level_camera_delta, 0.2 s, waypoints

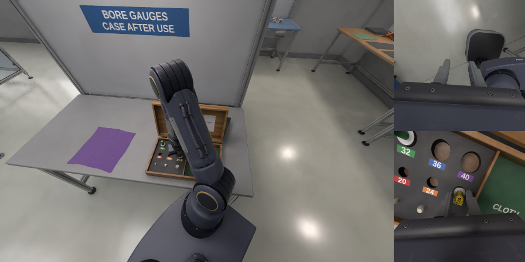R -99 726 406, -5 99 15, 95 0 31, 26. L -437 436 -188, 0 100 0, 63 0 77, 36. Base. Head -51 51. Camera 789, 0 78 62, 100 0 0

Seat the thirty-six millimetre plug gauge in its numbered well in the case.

R502469503499500500500 L500500500 B500500500
